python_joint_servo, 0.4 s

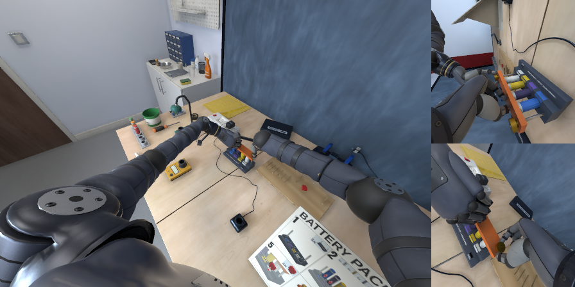R joints 76 -3 -99 58 47 -58 69, 638 100 116, 0 0 -100, 99 15 0, 10, tips 11 27 124, 17 60 125, 6 45 63, -10 43 56, -22 42 51. L joints 44 29 -33 52 104 -69 -149, 670 201 113, 70 -40 -60, 49 87 -1, 1, tips 15 -35 124, 16 -59 125, 7 -43 74, -9 -40 66, -22 -39 60. Torso joints 714. Base. Head 29 46. Camera 117 38 687, 62 33 -71, 48 -88 0
right.servo_j([1.320, -0.049, -1.724, 1.017, 0.814, -1.007, 1.201])
right.gripper.move(0.010)
right.move_thumb(0.011, 0.027, 0.124)
right.move_index(0.017, 0.060, 0.125)
right.move_middle(0.006, 0.045, 0.063)
right.move_ring(-0.010, 0.043, 0.056)
right.move_little(-0.022, 0.042, 0.051)
left.servo_j([0.772, 0.508, -0.575, 0.910, 1.810, -1.205, -2.592])
left.gripper.move(0.001)
left.move_thumb(0.015, -0.035, 0.124)
left.move_index(0.016, -0.059, 0.125)
left.move_middle(0.007, -0.043, 0.074)
left.move_ring(-0.009, -0.040, 0.066)
left.move_little(-0.022, -0.039, 0.060)
torso.move(0.714)
base.move(0.000, 0.000, 0.000)
head.move(0.498, 0.798)

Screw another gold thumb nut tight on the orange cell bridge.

right.servo_j([1.311, -0.057, -1.712, 0.996, 0.813, -0.997, 1.171])
right.gripper.move(0.000)
right.move_thumb(0.021, 0.042, 0.120)
right.move_index(0.018, 0.048, 0.121)
right.move_ring(-0.010, 0.044, 0.055)
right.move_little(-0.021, 0.041, 0.051)
left.servo_j([0.778, 0.494, -0.586, 0.869, 1.799, -1.211, -2.610])
left.gripper.move(0.002)
left.move_thumb(0.015, -0.035, 0.125)
left.move_index(0.018, -0.062, 0.126)
left.move_little(-0.021, -0.039, 0.059)
